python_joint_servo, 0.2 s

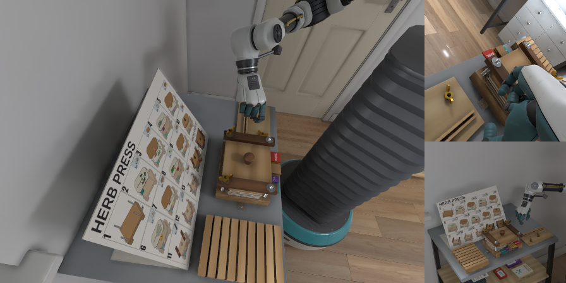R joints -2 48 101 80 -74 -57, 383 -364 112, 0 1 -100, 46 89 1, 28, tips 16 17 107, 16 77 108, 6 44 74, -10 40 66, -21 39 59. Torso joints 460. Base. Camera 841 -142 608, -46 -37 -80, -70 71 8
arm.servo_j([-0.029, 0.843, 1.756, 1.388, -1.290, -1.003])
arm.gripper.move(0.028)
arm.move_thumb(0.016, 0.017, 0.107)
arm.move_index(0.016, 0.077, 0.108)
arm.move_middle(0.006, 0.044, 0.074)
arm.move_ring(-0.010, 0.040, 0.066)
arm.move_little(-0.021, 0.039, 0.059)
torso.move(0.460)
base.move(0.000, 0.000, 0.000)

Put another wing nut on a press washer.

arm.servo_j([-0.013, 0.807, 1.681, 1.436, -1.455, -1.305])
